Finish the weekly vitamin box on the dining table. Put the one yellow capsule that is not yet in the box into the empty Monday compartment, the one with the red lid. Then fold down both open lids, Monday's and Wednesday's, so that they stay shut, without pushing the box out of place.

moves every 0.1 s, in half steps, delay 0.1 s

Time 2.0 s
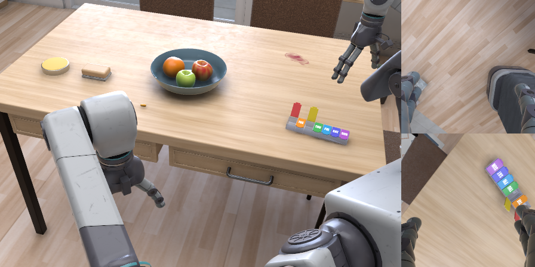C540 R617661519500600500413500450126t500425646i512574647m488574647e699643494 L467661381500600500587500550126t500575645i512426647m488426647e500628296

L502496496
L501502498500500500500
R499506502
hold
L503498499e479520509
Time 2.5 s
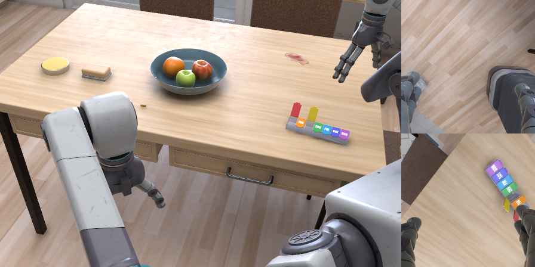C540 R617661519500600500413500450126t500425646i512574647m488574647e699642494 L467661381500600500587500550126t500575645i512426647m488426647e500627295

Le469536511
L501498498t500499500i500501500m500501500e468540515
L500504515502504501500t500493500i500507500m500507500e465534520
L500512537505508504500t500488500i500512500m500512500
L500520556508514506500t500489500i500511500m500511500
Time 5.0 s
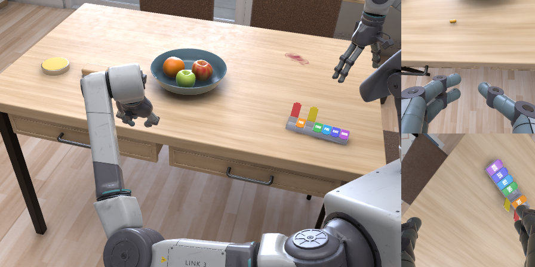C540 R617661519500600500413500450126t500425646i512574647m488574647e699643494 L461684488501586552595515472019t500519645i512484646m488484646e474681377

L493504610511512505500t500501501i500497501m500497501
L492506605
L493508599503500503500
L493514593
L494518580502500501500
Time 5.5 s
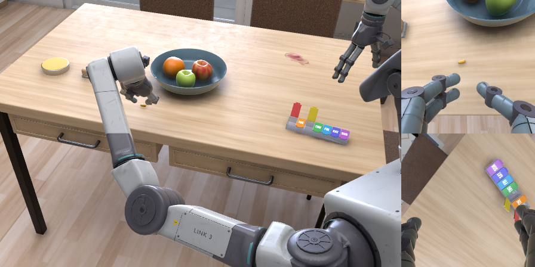C540 R617661519500600500413500450126t500425646i512574647m488574647e699642494 L460687517503584555592519467022t500520646i512481647m488481647e483673400

L494524565
L493526552
L493526538
L496520524
L499510508502498501500
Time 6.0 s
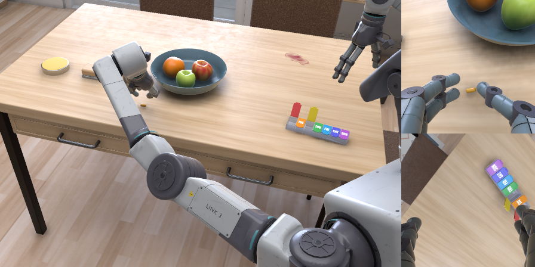C540 R617661519500600500413500450126t500425646i512574647m488574647e699642494 L459694531503583555592519466022t500520646i512481647m488481647e492666413

L499500497
hold
hold
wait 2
L501494492
L502492490
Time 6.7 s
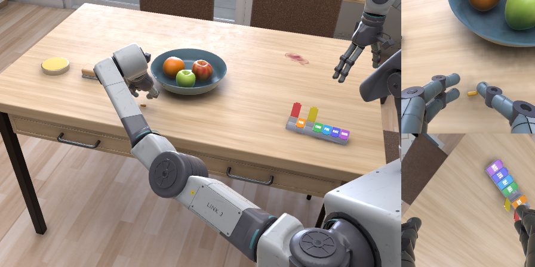C540 R618661519500600500413500450126t500425646i512574647m488574647e699643494 L458694531502583556592519467022t500520646i512481647m488481647e492667413

hold
hold
hold
L503512497500502500500
L504528495501506498500
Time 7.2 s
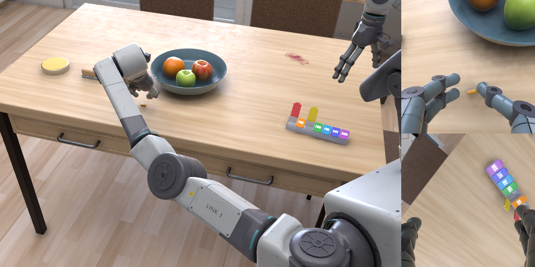C540 R617661519500600500413500450126t500425646i512574647m488574647e699642494 L459695531502583556592519467022t500520646i512481647m488481647e492667412

L502534494
L500526494502502501500
L502516494502502501500
L502512494
L502506496
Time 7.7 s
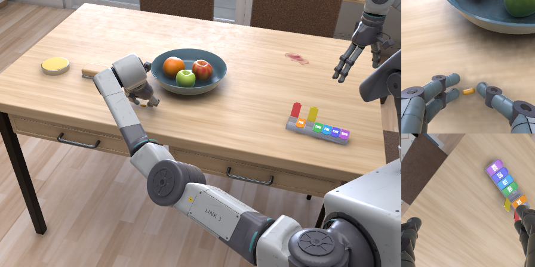C540 R617661519500600500413500450126t500425646i512574647m488574647e699642494 L459701530505583556591519464022t500520645i512481647m488481647e491671411

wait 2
Lt500502501
hold
L501508498
L501510498
Lt500503501
hold
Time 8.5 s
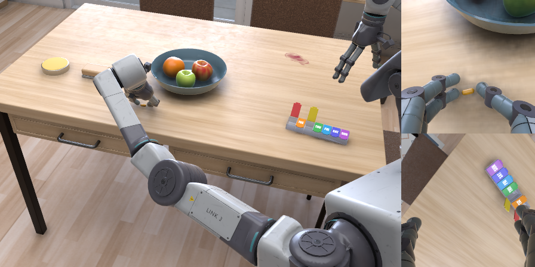C540 R618661519500600500413500450126t500425646i512574647m488574647e699643494 L459701530505583556591519464021t500519645i512481647m488481647e492671411

L499510497
Lt500504501
Lt500500501i500503500m500503500
L500508496t500497501i500505500m500505500
L500504496i500505500m500505500
L499504497t500496501i500505500m500505500
Lt500499500i500501500m500501500
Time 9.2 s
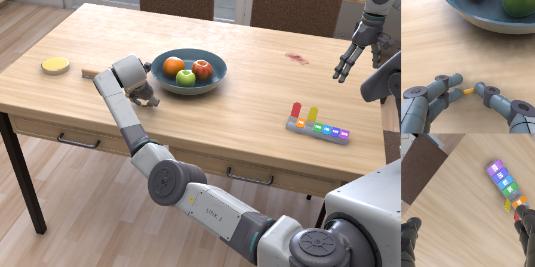C540 R618661519500600500413500450126t500425646i512574647m488574647e699643494 L459701530505583556591519464014t500517645i512486647m488485647e492671411

Lt500497499i500502499m500503499
hold
Lt500496499i500503499m500504499
Lt500497499
hold
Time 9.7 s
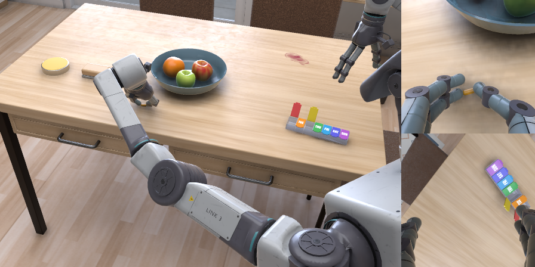C540 R618661519500600500413500450126t500425646i512574647m488574647e699643494 L459701530505583556591519464011t500515645i512489646m488486646e492671411

L500500496
L500496496
L502490496
L502488494
L502488494
hold
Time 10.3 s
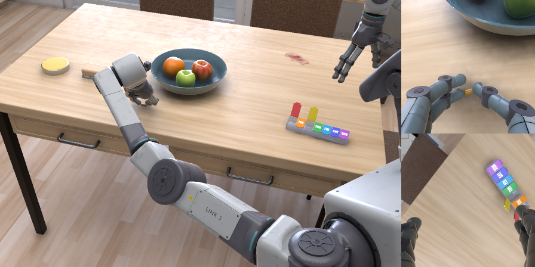C540 R617661519500600500413500450126t500425646i512574647m488574647e699643494 L459700530505583556591519464007t500513644i512489646m488489646e491670411

Lt500499500
Lt500501501i500499501m500499501
L502498496502500501500t500500501i500500501m500501500
L502494494512500498500t500502500i500498500m500498500
L503490493523498497500t500505500i500495500m500495500
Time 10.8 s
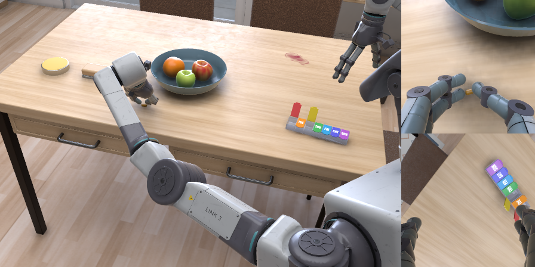C540 R618661519500600500413500450126t500425646i512574647m488574647e699642494 L459699530505581558591520465007t500514645i512489646m488489646e490672410

L499490491532498496500t500507500i500492500m500492500
L501492492536498496500
L502498490539498495500
L504500491539498495500
L503504493537498494500e513568469
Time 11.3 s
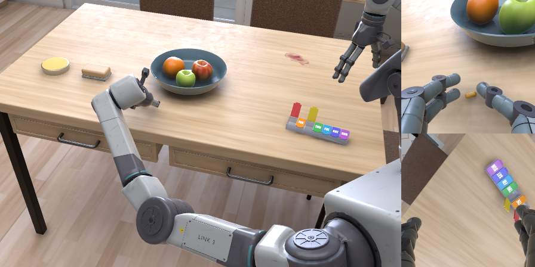C540 R617661519500600500413500450126t500425646i512574647m488574647e699643494 L460698529506558581593526474022t500520645i512481646m488481646e486690396

L502506494535498495500e520564478
L502510494525500497500m500499500
L502510496516500498500
L501508498
L501506498
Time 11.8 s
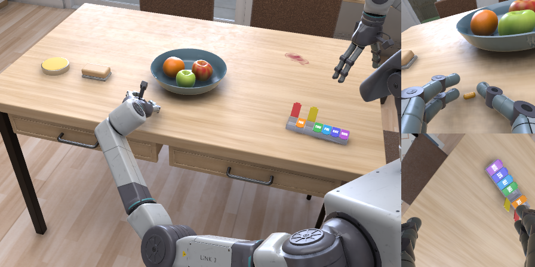C540 R617661519500600500413500450126t500425646i512574647m488574647e699642494 L460701529507541591594528480023t500520645i512481646m488480646e489701391

L501502498
hold
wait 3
L502496496
L502498496
L499502497
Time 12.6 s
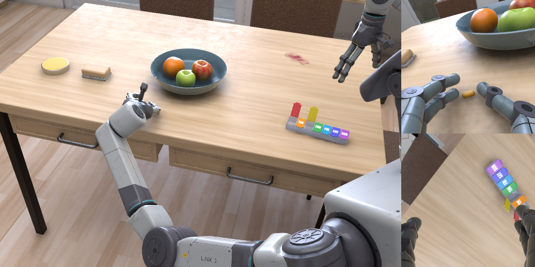C540 R617661519500600500413500450126t500425646i512574647m488574647e699642494 L460701529507541591594528480023t500520645i512481646m488480646e489702390

L499504497
L501504498
hold
Lt500501501
Lt500499501i500502500m500502500
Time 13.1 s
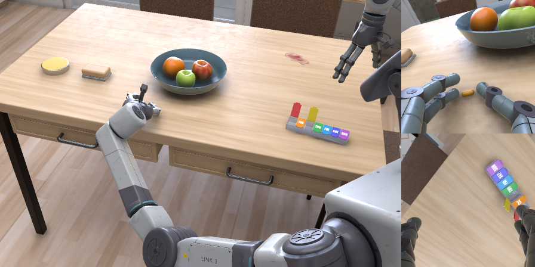C540 R617661519500600500413500450126t500425646i512574647m488574647e699642494 L460702529507541591594528480022t500520645i512481646m488481646e489702390

Lt500497501i500504500m500504500
Lt500496500i500504500m500504500
Lt500495500i500505500m500504500
Lt500495500i500505500m500504500
Lt500501500m500499500
Lt500501500i500505500
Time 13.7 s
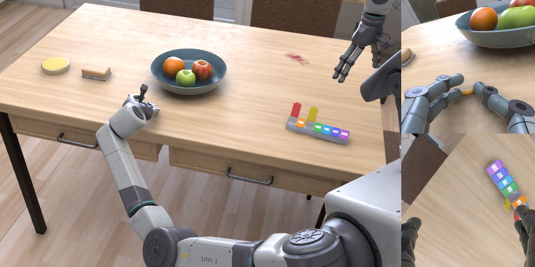C540 R617661519500600500413500450126t500425646i512574647m488574647e699642494 L460702529507541591594528480012t500515646i512488646m488484647e489702390

Li500505500m500499500
Li500505500
L499500497i500505500
Lt500499500i500501500m500501500
Lt500495499i500502499m500504499
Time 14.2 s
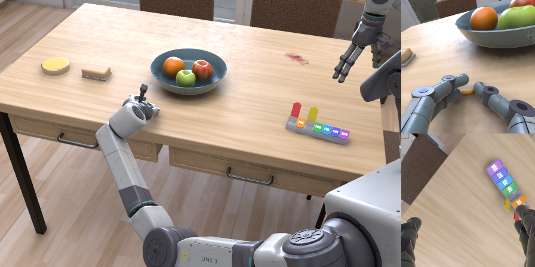C540 R617661519500600500413500450126t500425646i512574647m488574647e699642494 L460702529507541591594528480011t500516646i512494647m488483647e489702391

hold
Li500502499m500505499
hold
Lt500497499
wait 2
L501498498
L501494498
L501490498
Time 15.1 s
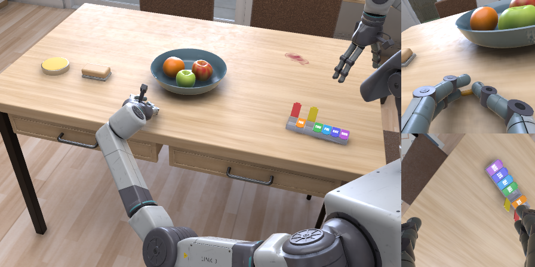C540 R617661519500600500413500450126t500425646i512574647m488574647e699642494 L459702529507541591594528480007t500514645i512495646m488483647e489702391

L501486498t500498499
L502484496
L502484496
L501488498t500497499
hold
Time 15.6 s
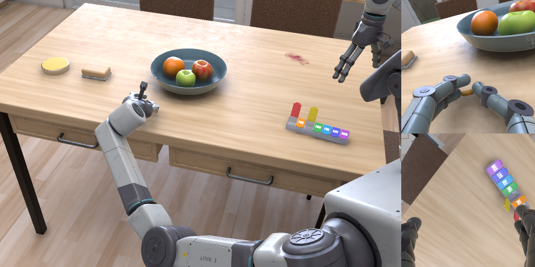C540 R617661519500600500413500450126t500425646i512574647m488574647e699642494 L459699529507541591594528480007t500514645i512495646m488483647e488701391

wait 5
L501496498
hold
hold
R510496498 L516492494496498500500
R520494500 L531486489490498498500
R534490501e519496491 L546478483486498498500
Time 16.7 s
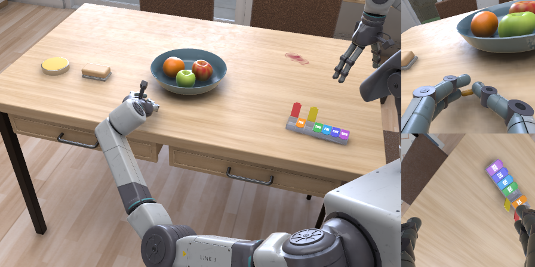C540 R619661519500600500413500450126t500425646i512574647m488574647e700643493 L462699528506544590594528480007t500514645i512495646m488483647e487700390

R547488502e534492482 L558478481481500499500
R555488504e537492479 L570478478475500498500
R559488505e538492477 L581474478471500496500e496472520
R559488505e537494474 L593474476468498498500
R550492504e528496479 L597484476465498496500
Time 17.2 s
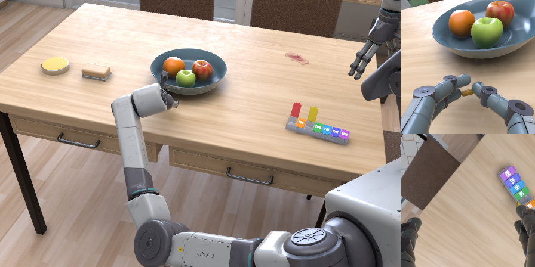C540 R632658520500600500413500450126t500425646i512574647m488574647e711641487 L480694523506561579595521476007t500514645i512495646m488483647e485694391

R536490502e520494484 L602478480465498496500
R525490497e511492489 L606480480465498496500
R512496498 L605490482463498495500
R503496499 L606490486463498495500
L606492486465498496500m500505498
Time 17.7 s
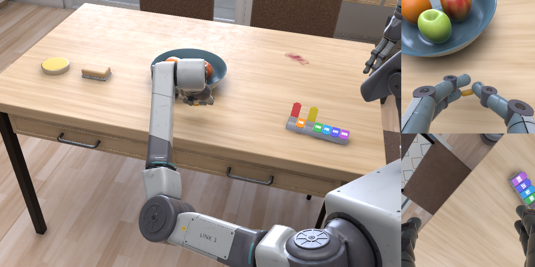C540 R639657521500600500413500450126t500425646i512574647m488574647e715640484 L507691518507583555596509474007t500514645i512495646m488483647e490685404

L604492485465498496500
L604492485465500496500
L608492485467500497500m500504499
L605494483477498499500
L605494483487500499500e542484535
